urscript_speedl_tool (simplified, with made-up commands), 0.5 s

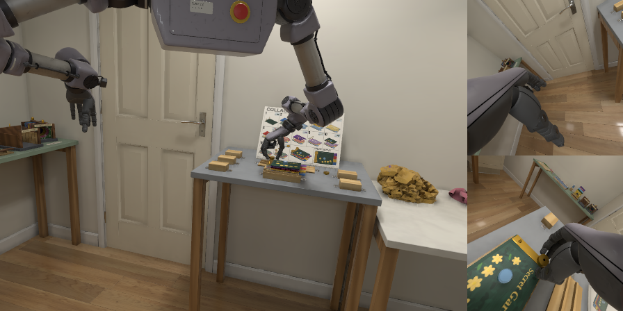R 195 322 1327, 1 100 0, -100 1 6, 28, tips 15 25 125, 22 69 125, 5 68 125, -11 40 66, -27 38 59. L -474 184 1019, 0 100 0, 26 0 -97, 96, tips 15 12 123, 26 -105 124, 5 -106 125, -16 -106 122, -40 -102 103. Base. Camera 400, 2 24 97, 100 -7 0

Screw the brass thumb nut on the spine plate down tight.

right: speedl(in_tool([0.000, 0.000, -0.001, -0.01, -0.01, -0.77]), a=5)
right: rq_move(215)
right: set_thumb([0.000, 0.015, 0.002])
right: set_index([0.000, -0.012, 0.000])
right: set_middle([0.000, -0.017, 0.000])
right: set_ring([0.000, 0.000, 0.000])
right: set_little([0.000, 0.000, 0.000])
left: speedl(in_tool([0.000, 0.000, 0.000, 0.00, 0.00, 0.00]), a=5)
left: rq_move(0)
left: set_thumb([0.000, 0.000, 0.000])
left: set_index([0.000, 0.000, 0.000])
left: set_middle([0.000, 0.000, 0.000])
left: set_ring([0.000, 0.000, 0.000])
left: set_little([0.000, 0.000, 0.000])
set_base([0.000, 0.000, 0.000])
